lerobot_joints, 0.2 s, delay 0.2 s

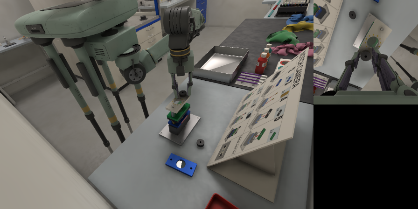R joints -55 107 56 127 55 104 -14, 521 -77 169, 0 0 -100, -93 -37 0, 34. Torso joints 611. Base. Camera 722 -529 532, -46 62 -64, 86 48 -16
{"j1.pos": -54.8, "j2.pos": 107.4, "j3.pos": 56.0, "j4.pos": 126.9, "j5.pos": 54.8, "j6.pos": 104.4, "j7.pos": -13.9, "grip.pos": 28, "t1.pos": 611.0, "forward.pos": 0.0, "left.pos": 0.0, "turn_left.pos": 0.0}

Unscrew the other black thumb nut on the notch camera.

{"j1.pos": -54.3, "j2.pos": 106.5, "j3.pos": 55.6, "j4.pos": 126.9, "j5.pos": 55.2, "j6.pos": 105.2, "j7.pos": 40.5, "grip.pos": 29, "t1.pos": 610.9, "forward.pos": -0.1, "left.pos": 0.0, "turn_left.pos": 0.0}
